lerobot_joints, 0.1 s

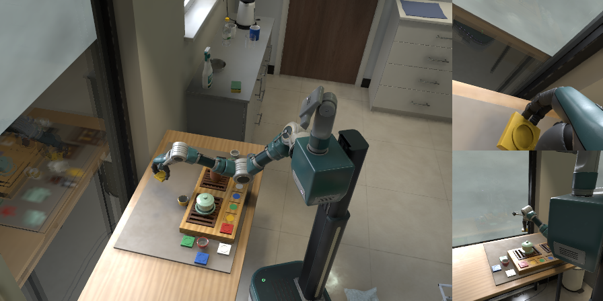R joints 31 18 4 87 -11 -90 37, 614 -379 134, 1 -2 -100, 65 -76 2, 46, tips 15 16 124, 23 77 125, 6 77 125, -10 42 56, -22 42 51. Torso joints 714. Base. Camera 703 1066 1538, -20 -73 -66, -97 23 4
{"j1.pos": 31.2, "j2.pos": 17.8, "j3.pos": 3.9, "j4.pos": 87.3, "j5.pos": -11.1, "j6.pos": -90.3, "j7.pos": 37.3, "grip.pos": 48, "thumb_x.pos": 15.3, "thumb_y.pos": 15.9, "thumb_z.pos": 124.4, "index_x.pos": 23.2, "index_y.pos": 77.4, "index_z.pos": 125.1, "middle_x.pos": 6.2, "middle_y.pos": 77.3, "middle_z.pos": 125.4, "ring_x.pos": -9.8, "ring_y.pos": 42.4, "ring_z.pos": 56.0, "little_x.pos": -21.8, "little_y.pos": 41.5, "little_z.pos": 50.9, "t1.pos": 713.7, "forward.pos": 0.0, "left.pos": 0.0, "turn_left.pos": 0.0}

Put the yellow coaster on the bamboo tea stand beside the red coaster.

{"j1.pos": 27.8, "j2.pos": 16.0, "j3.pos": 2.1, "j4.pos": 101.1, "j5.pos": -10.9, "j6.pos": -100.4, "j7.pos": 35.2, "grip.pos": 33, "thumb_x.pos": 17.1, "thumb_y.pos": 39.0, "thumb_z.pos": 119.4, "index_x.pos": 22.1, "index_y.pos": 65.3, "index_z.pos": 123.1, "middle_x.pos": 5.8, "middle_y.pos": 65.3, "middle_z.pos": 122.4, "ring_x.pos": -9.9, "ring_y.pos": 43.0, "ring_z.pos": 55.9, "little_x.pos": -21.0, "little_y.pos": 40.8, "little_z.pos": 51.2, "t1.pos": 714.7, "forward.pos": -0.2, "left.pos": -0.1, "turn_left.pos": 0.0}
